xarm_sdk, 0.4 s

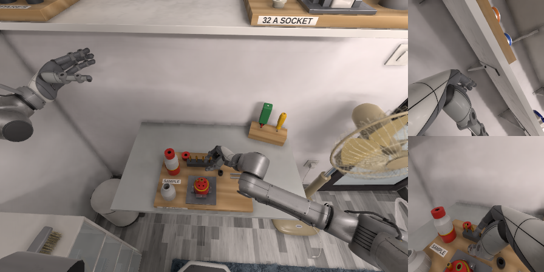R 541 41 135, -14 63 -76, 97 23 1, 11, tips 15 31 135, 17 70 136, 7 47 77, -11 43 71. L 584 396 541, 43 -90 10, -90 -43 -3, 104, tips 9 10 133, 25 -112 135, 7 -113 135, -11 -113 131. Camera 131 11 817, 64 7 -77, 11 -99 0
right.set_servo_cartesian([541.2, 41.1, 135.2, 179.3, -40.4, 103.8])
right.set_gripper_position(89)
right.move_thumb(15.4, 31.4, 134.5)
right.move_index(16.7, 69.6, 135.9)
right.move_middle(7.2, 47.3, 77.3)
right.move_ring(-11.1, 43.5, 70.9)
left.set_servo_cartesian([583.9, 396.0, 540.6, -17.6, -84.0, 133.3])
left.set_gripper_position(850)
left.move_thumb(8.8, 9.9, 133.1)
left.move_index(24.9, -112.5, 134.8)
left.move_middle(6.5, -112.5, 135.3)
left.move_ring(-11.4, -113.2, 131.3)

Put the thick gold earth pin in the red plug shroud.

right.set_servo_cartesian([606.0, 15.8, 131.6, 180.0, -38.3, 103.5])
right.set_gripper_position(87)
right.move_thumb(15.7, 31.2, 134.6)
right.move_index(16.8, 69.4, 135.8)
right.move_middle(6.9, 47.2, 80.3)
right.move_ring(-11.1, 43.5, 71.0)
left.set_servo_cartesian([584.2, 396.0, 540.5, -18.4, -84.0, 134.0])
